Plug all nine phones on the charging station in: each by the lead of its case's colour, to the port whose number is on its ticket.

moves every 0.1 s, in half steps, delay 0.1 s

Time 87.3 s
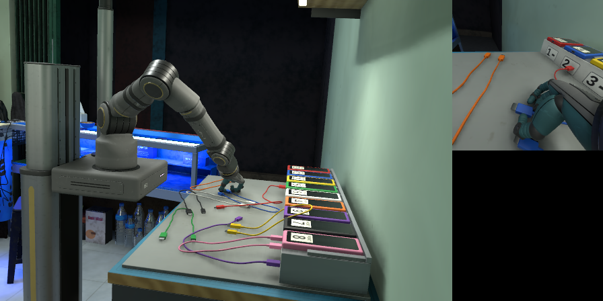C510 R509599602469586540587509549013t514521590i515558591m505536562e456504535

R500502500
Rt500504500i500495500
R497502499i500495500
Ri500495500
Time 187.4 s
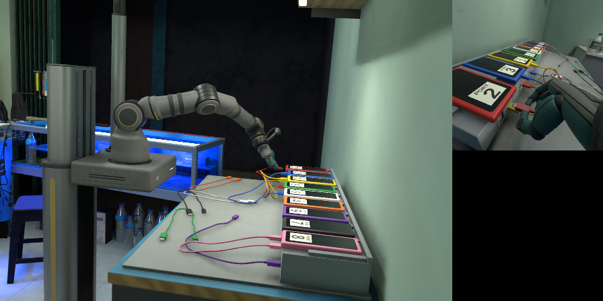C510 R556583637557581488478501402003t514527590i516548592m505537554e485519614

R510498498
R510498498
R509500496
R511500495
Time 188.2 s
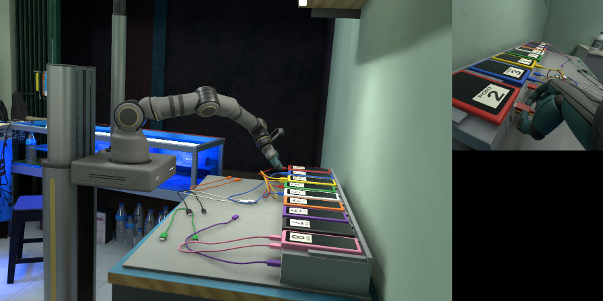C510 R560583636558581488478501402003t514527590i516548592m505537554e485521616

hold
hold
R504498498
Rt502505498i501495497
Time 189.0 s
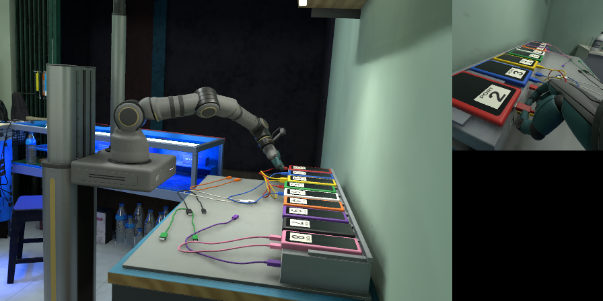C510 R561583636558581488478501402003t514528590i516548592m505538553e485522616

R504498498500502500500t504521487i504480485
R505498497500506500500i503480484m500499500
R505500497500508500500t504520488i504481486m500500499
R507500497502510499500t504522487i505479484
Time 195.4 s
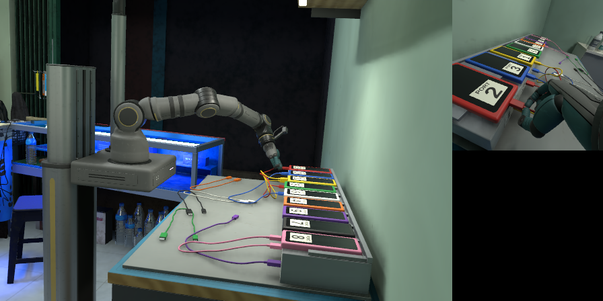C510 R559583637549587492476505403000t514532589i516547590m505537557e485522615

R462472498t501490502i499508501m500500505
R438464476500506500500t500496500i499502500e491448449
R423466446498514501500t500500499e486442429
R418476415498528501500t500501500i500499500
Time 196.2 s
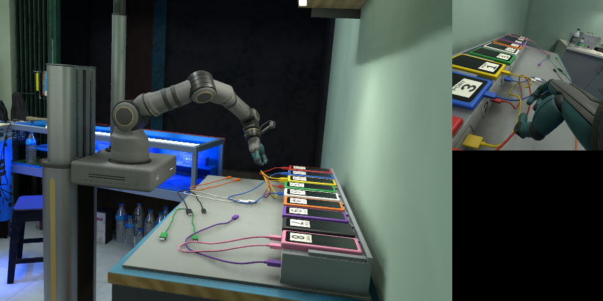C510 R538577618546586480454505411011t514523590i514556592m506537562e479506595

R419500386497548504500e465472430
R419500386497548504500e463476431
R419500386497548504500e458476434
R419500386499548503500e452474436
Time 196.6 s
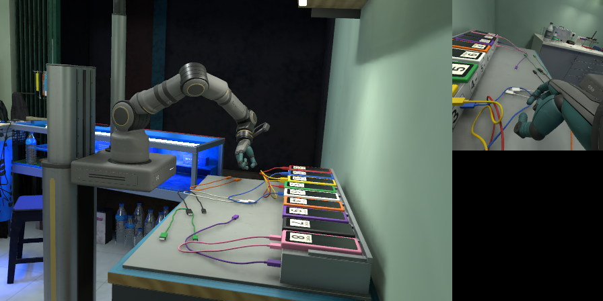C510 R523577598538587467431503428011t514523590i514556592m506537562e473501582

R421500385499548503500e448474441
R421500385499548503500e446476446
R422502387499548503500e443478450
R420506387499548503500e445484453
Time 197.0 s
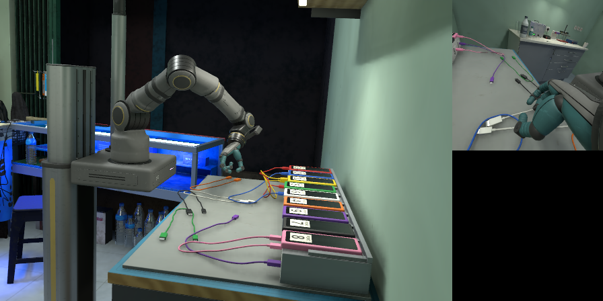C510 R509577577526587458413502450011t514523590i514556592m506537562e463496572

R423514390499546503500e448490456
R430536398499540503500e462506458
R438558412499534503500e478522459
R453568434499522503500e492530464
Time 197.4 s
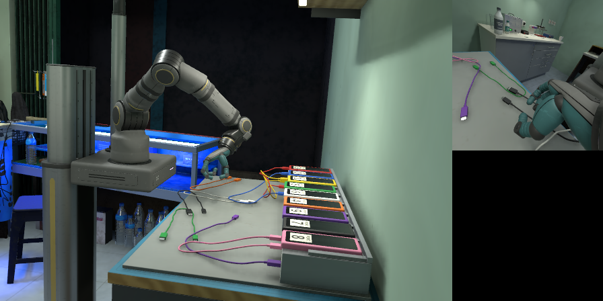C510 R495581558513587452403501475011t514523590i514556592m506537562e456496565

R468562456
R484540475
R493520490
hold
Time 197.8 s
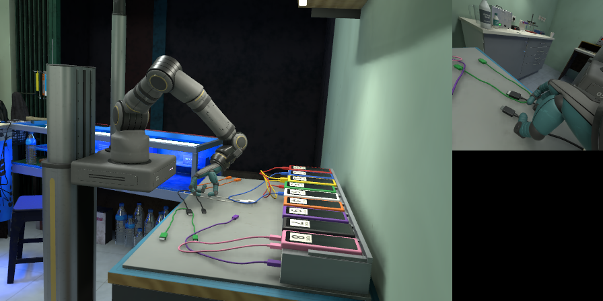C510 R490591551508587451402500482011t514523590i514556592m506537562e456500561

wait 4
R502498499
hold
R503498501
hold
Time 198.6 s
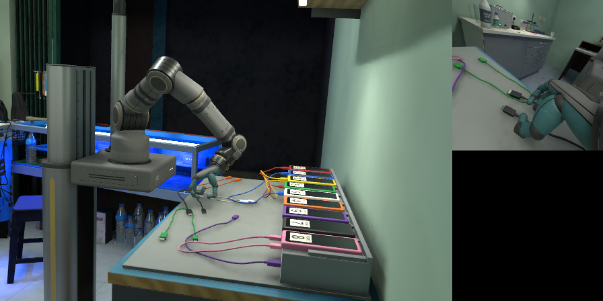C510 R490591551509587451402500482011t514523590i514556592m506537562e456500561

hold
hold
R500516478500502500500
R503534461499504498500
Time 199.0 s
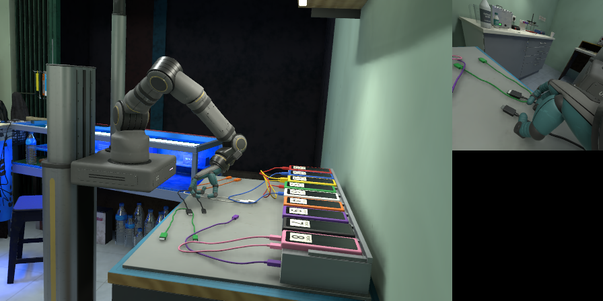C510 R490591550509587451402500482011t514523590i514556592m506537562e456501561

R504548458
R502546472
R500532487500500500500
hold
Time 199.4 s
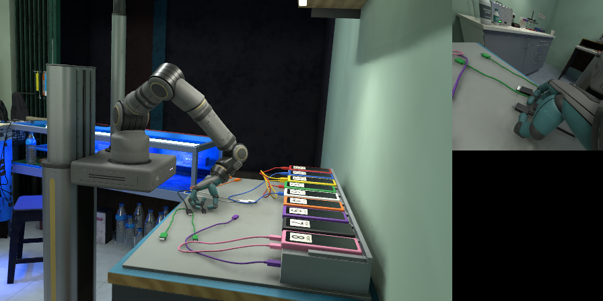C510 R490599544508587451401500484011t514523590i514556591m506537562e458506559

hold
hold
hold
hold
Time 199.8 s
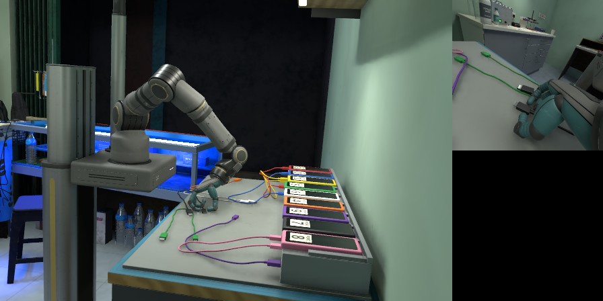C510 R490599544508586450401500484011t514522590i514555591m506537562e458506559

Rt500501501
R500502500t500503500i500497500
Rt500505500i500496500
Ri501495500
Ri501496500
Ri500496500
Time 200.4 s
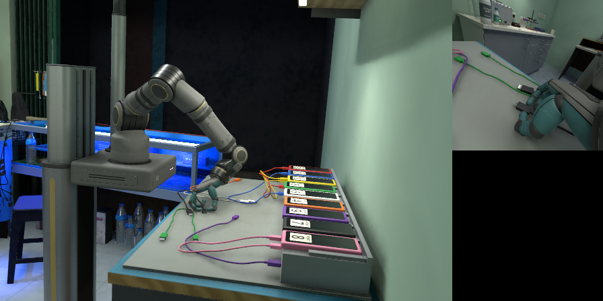C510 R490599544508586450401500484006t515526590i515552591m506537562e458506559

Rt499502500i500496500
Rt499503500i500496500
Rt499500500i500499500
Rt500503498i501497498m500500499
Rt500506497i501494497m500500497
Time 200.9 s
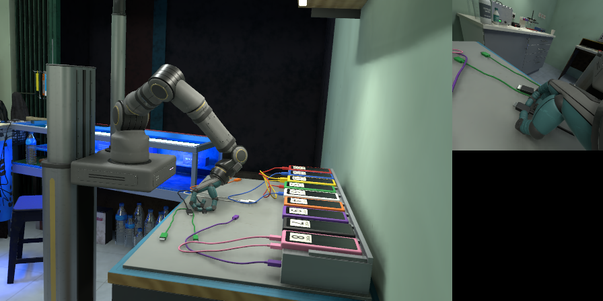C510 R490599544508586450401500484004t515527590i515549592m506537562e458506559

R502496499i501494497
R501478497t500507497i501493497m500500497
R503454492500496500500m500500497
R509428476500486500500t500505498i501495498e466454507
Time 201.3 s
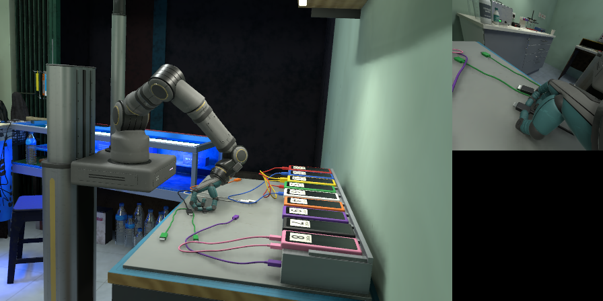C510 R490597544508587451401500484003t515527590i515548591m506537559e457504559

R515414457500474500500t500503499i500497499m500500497e454444511
R527420427500458500500e449448509
R537440405498446501500m500500498e452460505
R542466387498438501500i501496498e458478496
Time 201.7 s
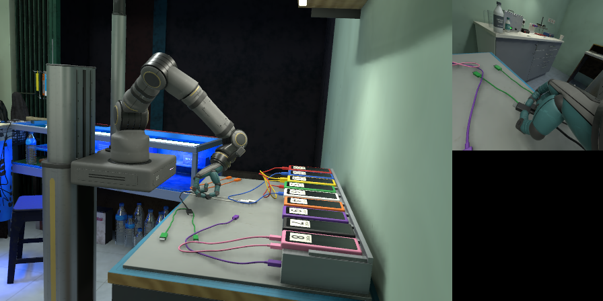C510 R494584535517587453406501467003t515527590i515549592m506537555e449495561

R545486381498436501500t501504499i501495498m500501499e463494487
R548496378498436501500t501505498i501495497m500501499e466504481
R550500377498436501500t501506498i501494497m500501498e468512475
R550502377499434498500
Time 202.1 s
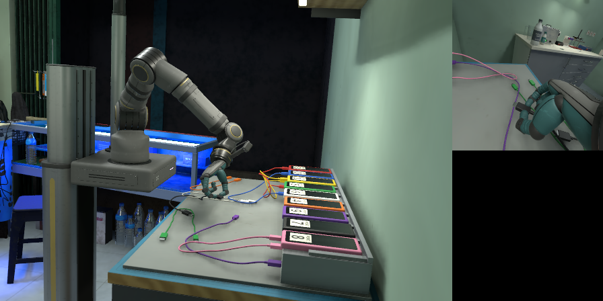C510 R503581515533587462425500434003t515527590i515548592m506538554e443495558

R547504376499434498500t501508497i502493496
R549502375499434498500
R552502380499438498500i501492496
R562502393499446498500
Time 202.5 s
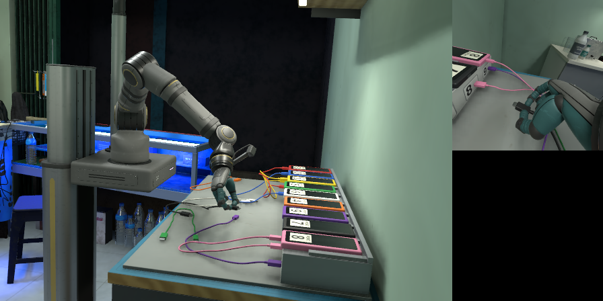C510 R512581494545587478456500410003t515528590i517548592m506538553e439501552

R570504409499458498500
R573506439499474498500
R563506466
R542504487499496498500
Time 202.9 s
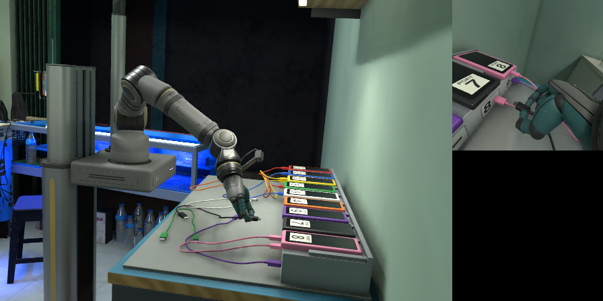C510 R524582479549587489479500402003t515527591i515548592m506538553e444512547

hold
Rt500506498i501494497
Rt500503499i501496498
Rm500499501
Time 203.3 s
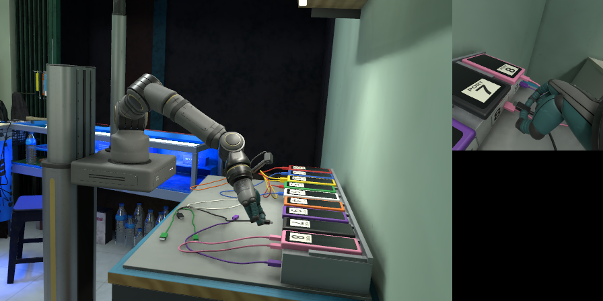C510 R527582478549586489479500402003t515527591i515548592m506538553e445514547

hold
Rt500504498m500499502
R506500499499494498500
R517502499498488496500
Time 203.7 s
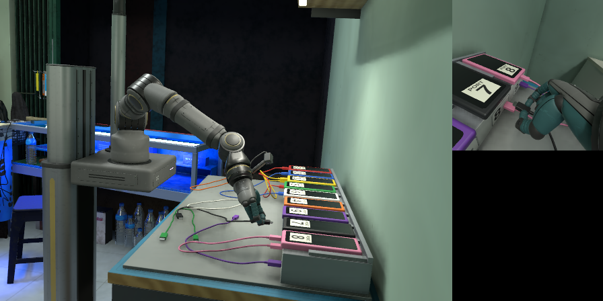C510 R527582478549586489479500402003t515527591i516548592m506537554e445514547

R523504498497484495500
R525502497496486495500
R521502497496490497500
R516500497
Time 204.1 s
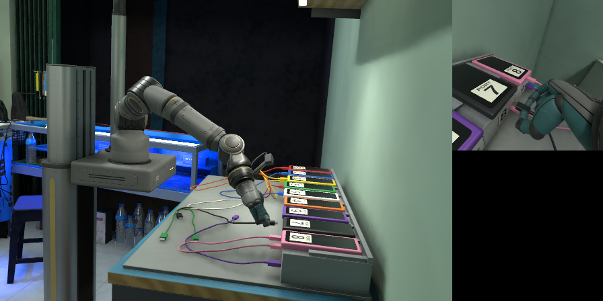C510 R531583478552585492488498401003t515527591i516548592m506537555e446516547

R513500498
R510500498
R510498498
R511498499
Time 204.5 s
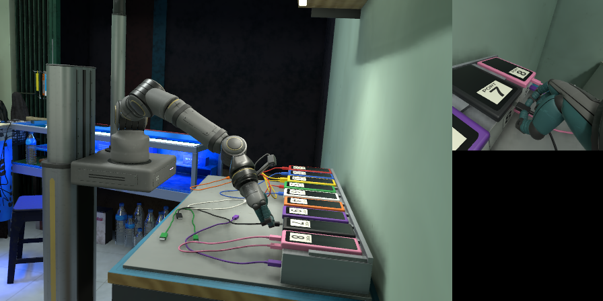C510 R533583477553585493489498401003t515527590i516548592m506537555e448518547

R511498499
R511500499
R508500498
hold
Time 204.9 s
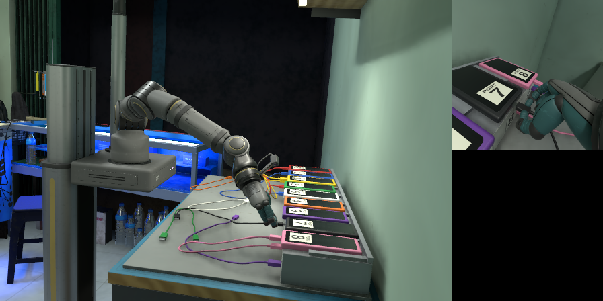C510 R535583477553585493489498401003t515527590i516548592m506537555e449519547

Ri501495498
Rt501505498i501494497m500501499
hold
Rt502507498i501493496
Rt502513494i502488492
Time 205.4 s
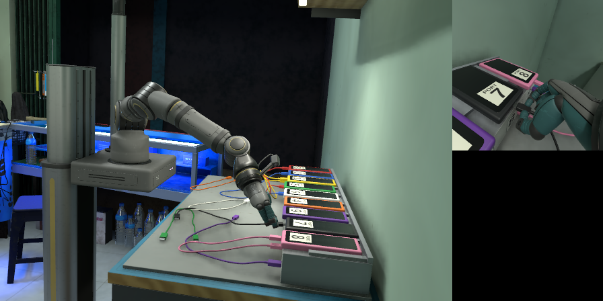C510 R535583477553585492489498401003t515527590i516548592m506538554e449519547

Rt503520489i504482487
R505500502500504500500t504522487i505480484
R508498503500508500500t504522486i504479483m500500499
R510498502502510499500i505479484
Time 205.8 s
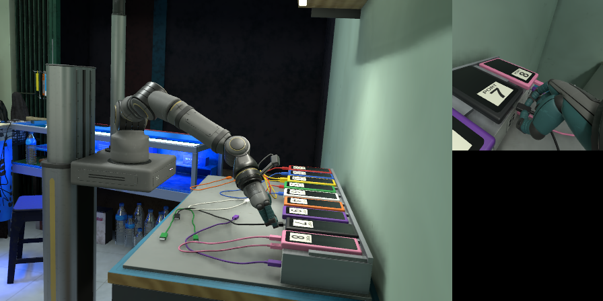C510 R535583477553585492488498401003t514528590i515548592m506538554e450519547

R512498503504512498500
R514500502506512499500
R516500501506514499500
R514500502506510499500
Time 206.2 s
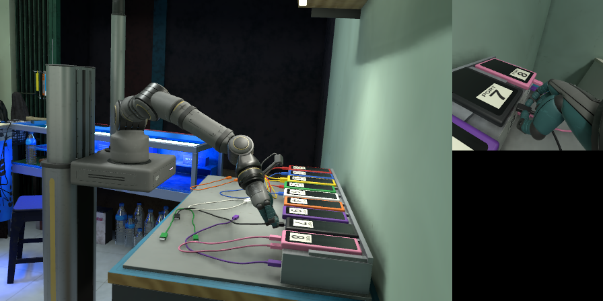C510 R536583477552585490480501402003t513528590i515549592m506538553e452521548

hold
hold
hold
R505500502t504516491i504484489
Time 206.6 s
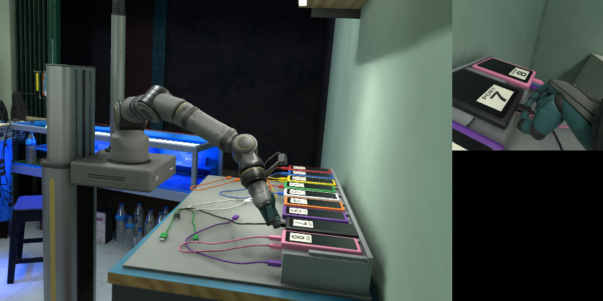C510 R537583477552585490477503403003t513528590i515549592m506538553e453521549

R504500503t501505498i501495497
Rt500499500i500501500
Rt500498500
R497500504499498503500t500497500i500502500
R490500502497496504500t500497500i500502500
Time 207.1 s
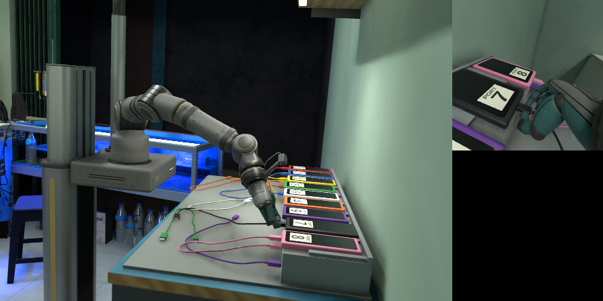C510 R537583477552585490477503403005t513526590i515550592m506538553e453521549

R479500503496490506500t500496500i499504500
R476502505496488506500t500499500i499504500m500499502
R480502505498490505500t501500500m500499505
Rt501501500i500501499
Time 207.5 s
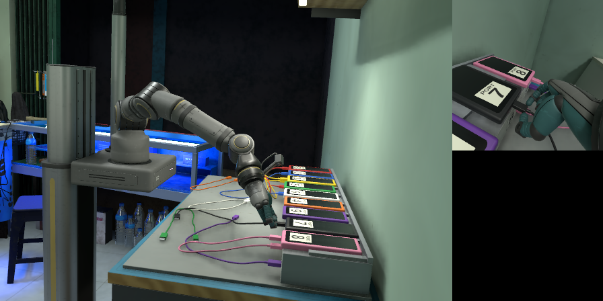C510 R534583478550586491483500402009t513524590i514554592m506537554e449518548

Rm500500505
R500498500m500500505
hold
hold
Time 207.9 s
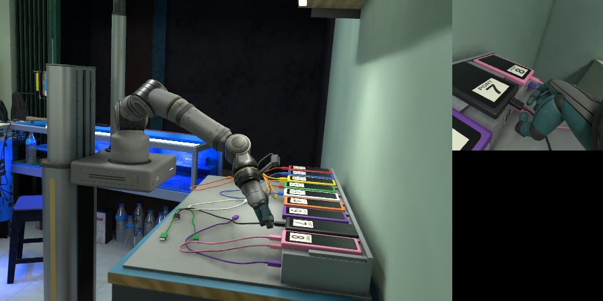C510 R533583478549587492484500401009t514524590i515555591m506537561e449517548

hold
R501500502t501504500i501495500
hold
Ri500495500
R501500502t500502500i500495500
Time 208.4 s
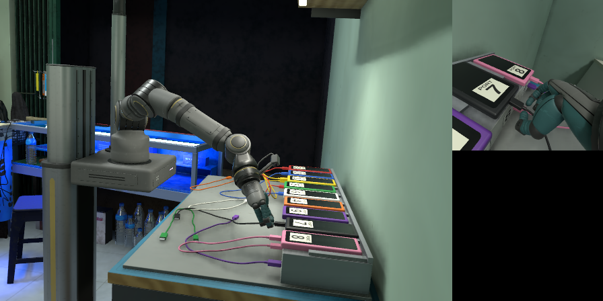C510 R533583478549586492484500401003t515527590i515550592m506537562e449517548

Ri501495500
Rt500502500i501495500
R502500499t500503500i501495500
R504500500500502500500t500504500i499500500
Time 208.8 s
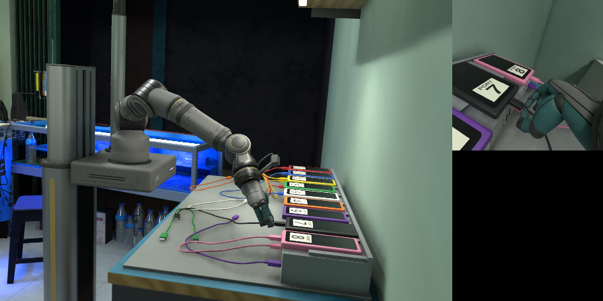C510 R533583478549587492484500401000t515529591i516545592m506537562e449517548

R507500501t500504498i500496498
R509500500502502499500t501511494i502489493m500500498
R513500498504506500500t503516489i504483488m500500497
R515498499506510499500t503518489i504482487
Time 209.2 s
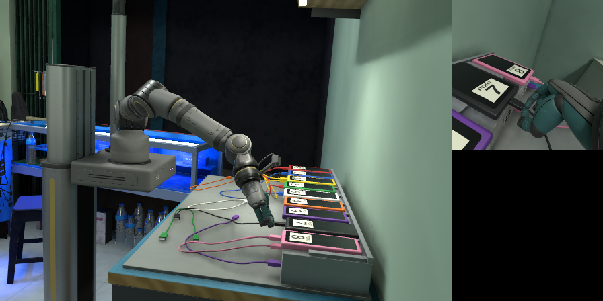C510 R533583478549587491482501402000t515532590i516544591m506537560e450518548

R518498500506512499500m500500497
R520500499505510497500
R521500501505508497500m500500497
hold
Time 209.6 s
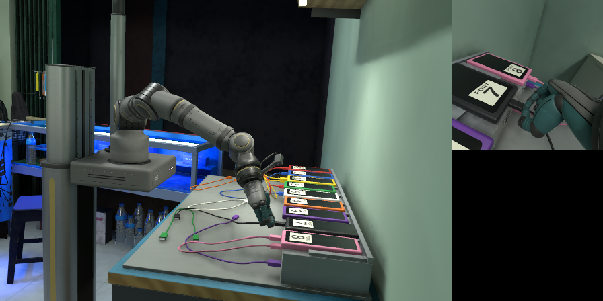C510 R533583478549587491475504403000t514532590i516543591m506537557e452520548

hold
Rm500500498
R521500501500498500500
hold
Rm500501498
R519500502i504484488
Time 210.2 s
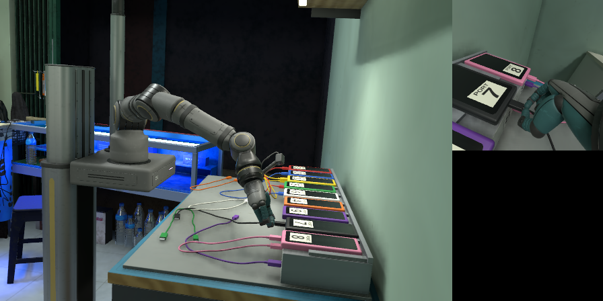C510 R533583478549587491474505404000t514532590i516543591m506538553e452520548

R511500504t502511493i502490493m500500501
R502500504t501500499i500503498m499499506
Rt500491501i498513500m499500507
R499498503t500488502i498514501m500500505
R485486505t500487502i498512501m500500502
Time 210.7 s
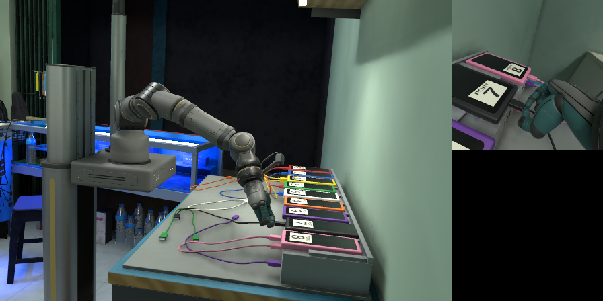C510 R533583478549587491475505403003t514528589i515551591m505537559e451519548

R465474510500502500500t500493501i499504501m500500502e462464494
R440466528500510500500t500499499m500500502
R426466549500524500500i500499500
R417478573500544500500
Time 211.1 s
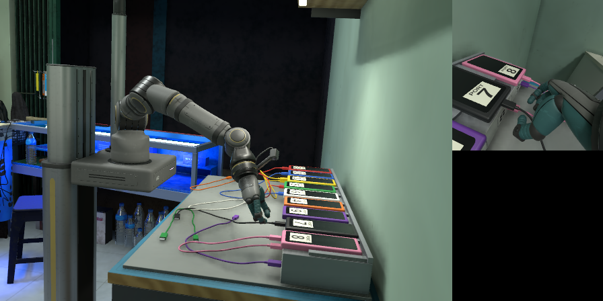C510 R526579481549586490472505404015t514520591i514558592m505537561e443509548

R413488588498560501500t500501500
R411498597499572503500
R410500600499576503500
R410502600500578504500
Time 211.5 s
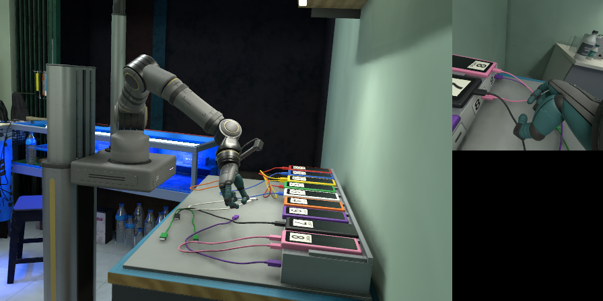C510 R511577495543586472440504420014t514521590i514558592m505537562e441497556

R410500600500578504500
R411500602500578504500e509482520
R413502601500578504500
R413508601500578504500
